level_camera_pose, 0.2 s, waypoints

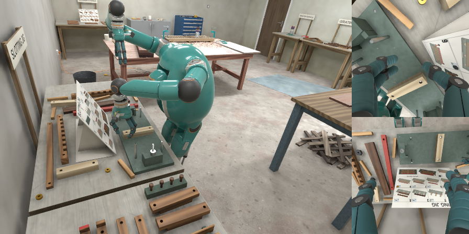R -273 321 1126, 0 100 0, 42 0 -91, 126, tips 0 -75 146, 12 74 147, -12 74 147. L -201 595 833, 4 100 0, -97 4 23, 46, tips 0 32 145, 12 -31 147, -12 -31 147. Base. Camera 721, 4 51 86, 100 -8 0
R432580532500600500542500409126t500500500i500500500m500500500 L450649458504600500403504523046t500500500i500500500m500500500 B500500500

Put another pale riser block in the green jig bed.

L448648452504600500400504507047i500501500
